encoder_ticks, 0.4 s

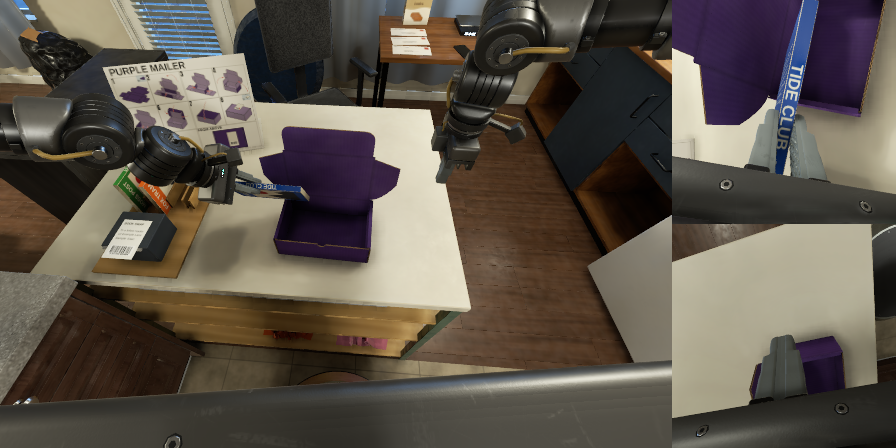R joints 112 32 -117 102 -72 16 78, 533 -257 251, 0 0 -100, -98 18 0, 0. L joints 102 42 -119 114 -29 -11 -131, 565 157 213, 38 -50 -78, -85 15 -51, 12. Torso joints 796. Base. Camera 122 -4 681, 57 -3 -82, -6 -100 0
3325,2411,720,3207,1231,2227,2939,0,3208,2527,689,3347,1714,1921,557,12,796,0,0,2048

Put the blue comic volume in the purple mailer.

3326,2410,720,3208,1230,2227,2940,0,3150,2391,708,3419,1753,1670,612,1,795,0,0,2048
